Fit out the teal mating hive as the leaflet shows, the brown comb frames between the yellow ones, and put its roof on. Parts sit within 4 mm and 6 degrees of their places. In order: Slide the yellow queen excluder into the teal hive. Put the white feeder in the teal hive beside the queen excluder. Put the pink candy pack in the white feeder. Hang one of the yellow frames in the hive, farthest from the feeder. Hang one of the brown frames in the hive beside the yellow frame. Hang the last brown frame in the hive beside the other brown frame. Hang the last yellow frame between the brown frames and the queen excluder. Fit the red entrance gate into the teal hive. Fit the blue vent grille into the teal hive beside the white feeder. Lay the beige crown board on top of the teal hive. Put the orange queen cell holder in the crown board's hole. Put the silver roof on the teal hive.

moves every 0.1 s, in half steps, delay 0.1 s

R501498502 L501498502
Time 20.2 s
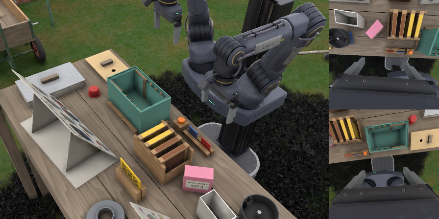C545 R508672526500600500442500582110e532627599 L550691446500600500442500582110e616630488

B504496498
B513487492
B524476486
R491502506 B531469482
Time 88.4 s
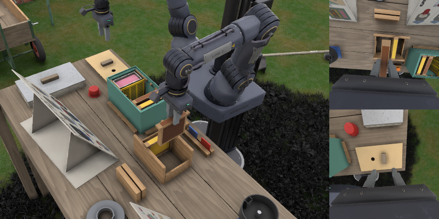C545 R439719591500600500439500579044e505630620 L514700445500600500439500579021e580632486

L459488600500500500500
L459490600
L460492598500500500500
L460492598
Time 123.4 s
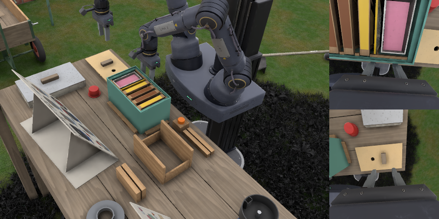C545 R439719591500600500439500579044e505630620 L490738542496600497439500579049e545635505

L499506498
L501508498
L502508499
L502510499
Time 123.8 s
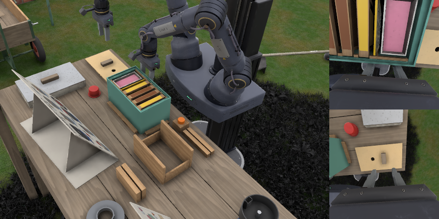C545 R439719591500600500439500579044e505630620 L490739541496600497439500579049e544636505

L502510499
L504510499
L504508499
L502508499
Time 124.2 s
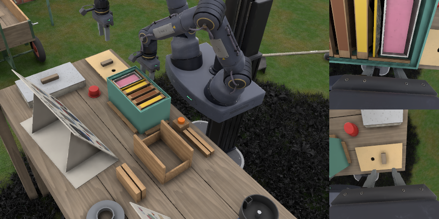C545 R439719591500600500439500579044e505630620 L490742541496600497439500579049e543636505

L502510499
L502510499
L502508499
L502508499
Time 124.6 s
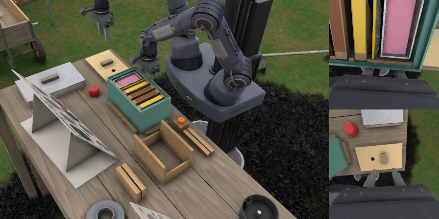C545 R439719591500600500439500579044e505630620 L490744541496600497439500579049e542637506

L502510499
L502510499
L502510499
L504510501
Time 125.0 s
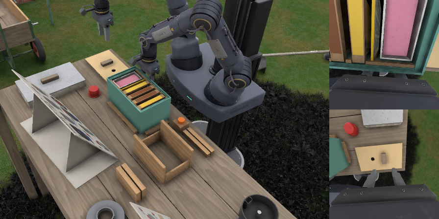C545 R439719591500600500439500579044e505630620 L490746541496600497439500579049e541638506

L504508501
L502506499
L502506499
hold
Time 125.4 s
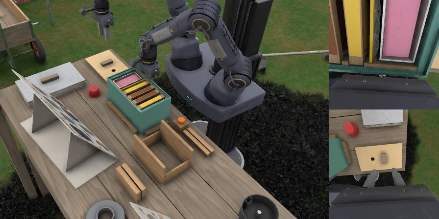C545 R439719591500600500439500579044e505630620 L490748541496600497439500579049e539638507

hold
hold
L502498499500500500513
hold
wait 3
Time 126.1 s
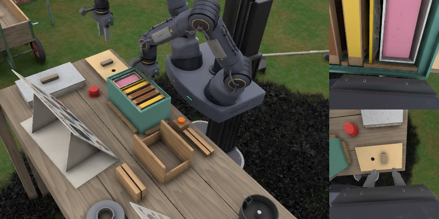C545 R439719591500600500439500579044e505630620 L490748541496600497439500579060e539638507

hold
hold
hold
hold
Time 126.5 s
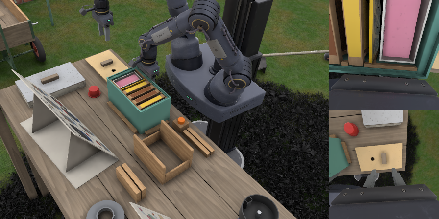C545 R439719591500600500439500579044e505630620 L490748541496600497439500579062e539638507

hold
R502514499 L510490506
R502532499 L517474510
R504560499 L520448511
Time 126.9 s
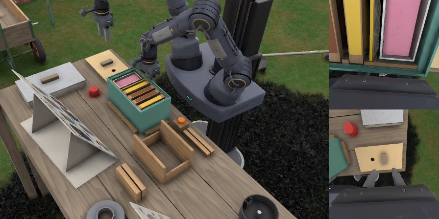C545 R439722591501600500439500579044e504630620 L491747542496600497439500579062e540638507

R503582497 L516428506500500500488e543480484
R501588498501500502500 L516416491500506500500
R501580498e461514463 L522418473500514500500
R504560499e469512469 L535436453501522498500
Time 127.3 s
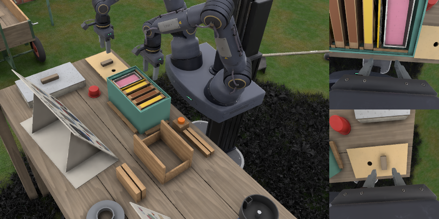C545 R439739591500600500439500579044e498632614 L494732542495600497441500581061e549634504

R504540499 L545460438501530498500
R502518499 L549480431501534498500
L549488429499534498500
L550490426499534498500
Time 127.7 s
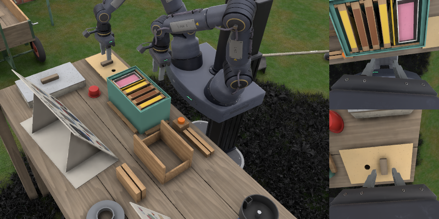C545 R439747591500600500439500579044e492634610 L503724528496600499461500592050e565630496

L550490426499536498500
L550490426499536496500
L552490424499536496500
L552490424499536498500
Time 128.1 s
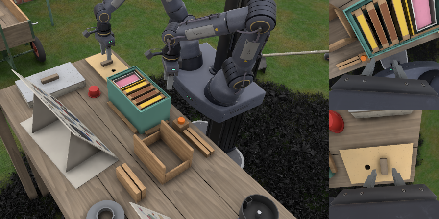C545 R439746591500600500439500579044e493634610 L514722513498600499486500599050e581630493

L550492426499536498500
L549492431499536496500
L545492438499532496500
L533492454499524498500
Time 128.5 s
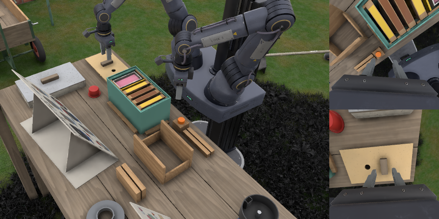C545 R439746591500600500439500579044e493634610 L525720496500600500515500599050e597630496

L521494469500514500500
L510496485
L505500496498502499500
hold
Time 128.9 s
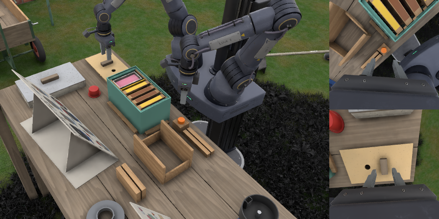C545 R439746591500600500439500579044e493634610 L528719491500600500521500598050e600630497

hold
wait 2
L500498500
hold
L501500502
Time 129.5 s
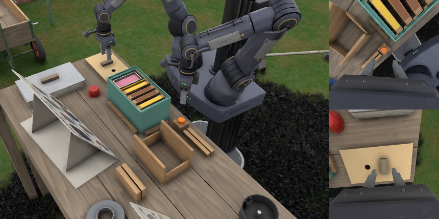C545 R439746591500600500439500579044e493634610 L528719491500600500521500598050e600630497

hold
hold
hold
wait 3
R502512501
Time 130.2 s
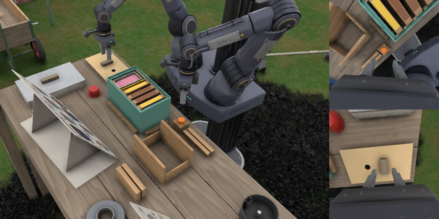C545 R439746591500600500439500579044e493634610 L528720492500600500521500598050e599630497

R502526501
R500534500
R500534500
R502530501
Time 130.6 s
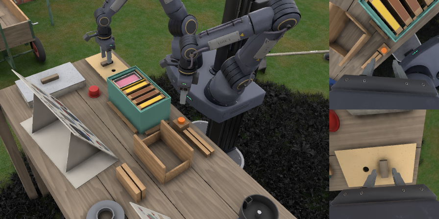C545 R439752591500600500439500579044e490635608 L528720492500600500521500598050e599630497

R502524499
R502512499
hold
hold
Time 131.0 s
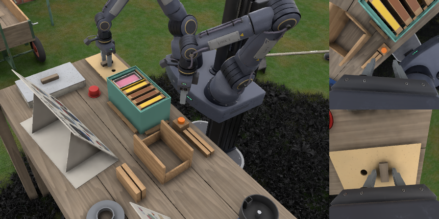C545 R439757591500600500439500579044e486637606 L528720492500600500521500598050e599630497

R501498502500500500473
hold
hold
hold
hold
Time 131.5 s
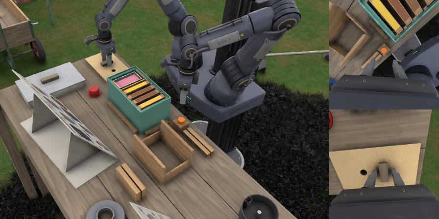C545 R439757591500600500439500579035e486637606 L528720492500600500521500598050e599630497

hold
R502496499
R502484499500500500492
R502464499
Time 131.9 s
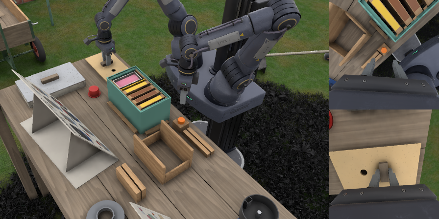C545 R439756591500600500439500579023e486637606 L528720492500600500521500598050e599630497

R501434502
R502408499
R506394492
R513396480
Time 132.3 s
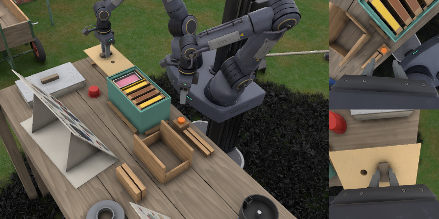C545 R439741590500600500439500579023e494633611 L528720492500600500521500598050e599630497

R525414456
R537434430
R548460410
R551478405
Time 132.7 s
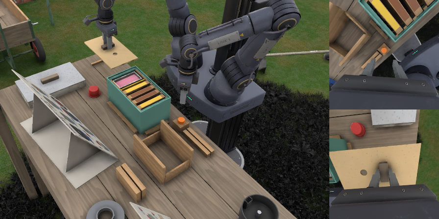C545 R446723577500600501439499579023e504629615 L528720492500600499521500598050e599630497

R554488402
R552488401
R553488398
R554488400
